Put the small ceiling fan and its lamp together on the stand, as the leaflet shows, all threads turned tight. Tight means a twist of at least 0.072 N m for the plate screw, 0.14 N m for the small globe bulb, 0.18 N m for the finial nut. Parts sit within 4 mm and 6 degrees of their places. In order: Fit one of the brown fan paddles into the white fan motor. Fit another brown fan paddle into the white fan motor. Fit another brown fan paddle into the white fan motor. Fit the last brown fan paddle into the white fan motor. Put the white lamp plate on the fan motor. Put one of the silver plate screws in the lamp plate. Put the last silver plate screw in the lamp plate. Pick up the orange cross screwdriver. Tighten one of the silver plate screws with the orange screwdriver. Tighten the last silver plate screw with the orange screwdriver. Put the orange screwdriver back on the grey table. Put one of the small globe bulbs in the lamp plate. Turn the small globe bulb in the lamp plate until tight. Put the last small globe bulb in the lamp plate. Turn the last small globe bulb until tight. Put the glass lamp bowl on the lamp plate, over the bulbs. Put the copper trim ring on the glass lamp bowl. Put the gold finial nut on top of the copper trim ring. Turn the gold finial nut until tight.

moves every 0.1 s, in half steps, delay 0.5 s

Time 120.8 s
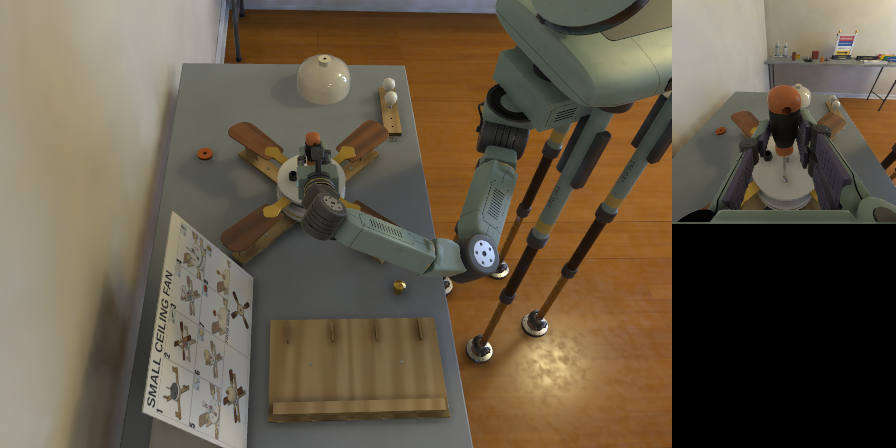C552 R496751491490528595599500511032e583774439

R500500500
hold
hold
hold
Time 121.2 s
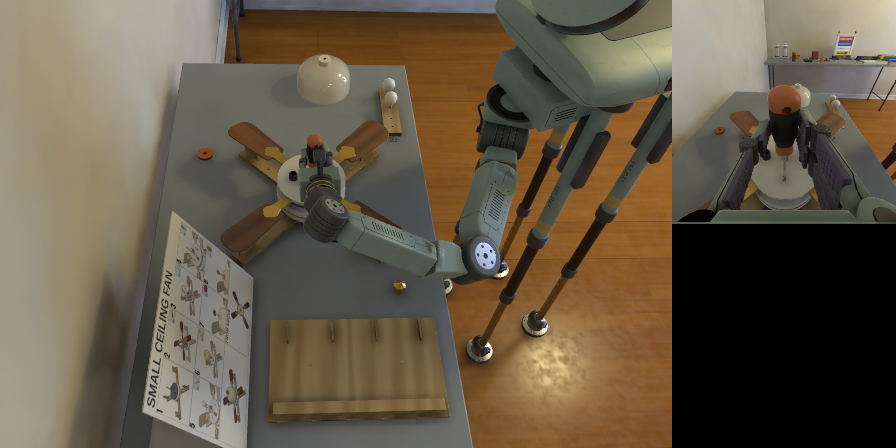C552 R497753491490528595599500511032e584776439

hold
hold
hold
R500500500497498501500
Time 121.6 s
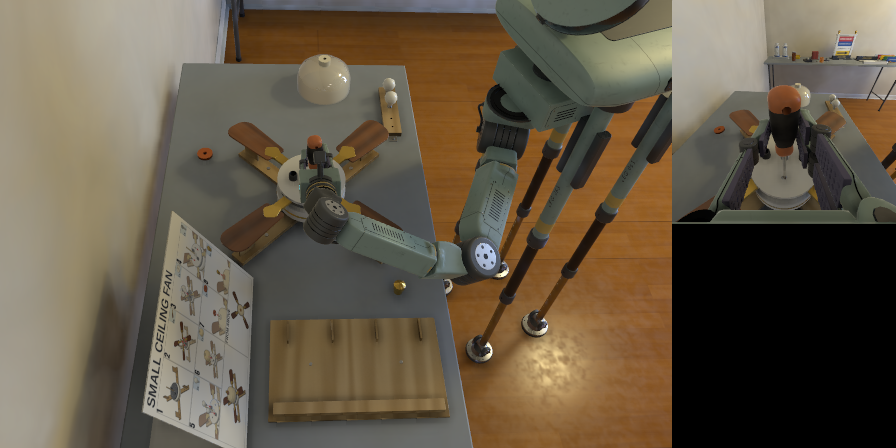C552 R497753491490528595599500511032e584776439

R501502498491498500500
R500502496485500499500
R501502494475500497500
R500500496469500496500
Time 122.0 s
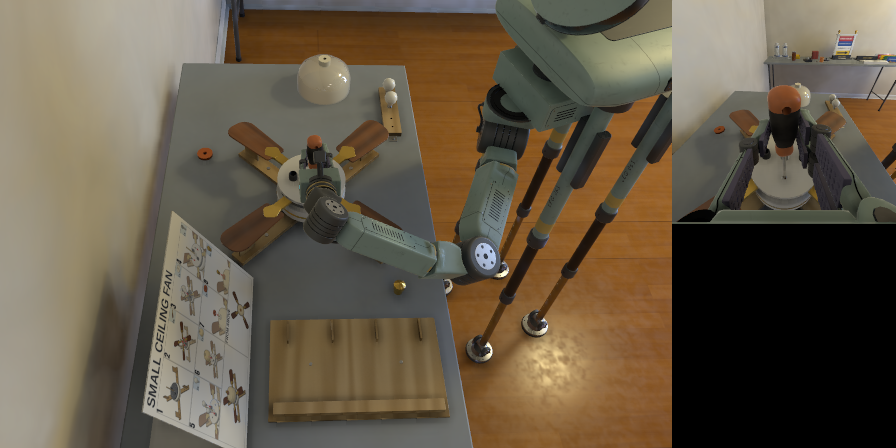C552 R497753491490528595599500511032e584776439

R502496496464500496500
R501496498464500496500
R501496498462500495500
R502496501462500495500
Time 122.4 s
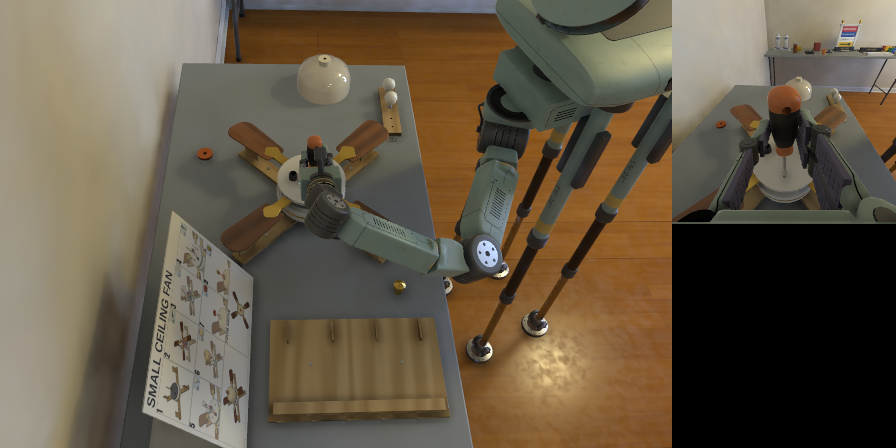C552 R497753490489538592599500511032e584771438

R501496503462500495500
R499498502462500495500
R499496502462500495500
R500496504464500496500
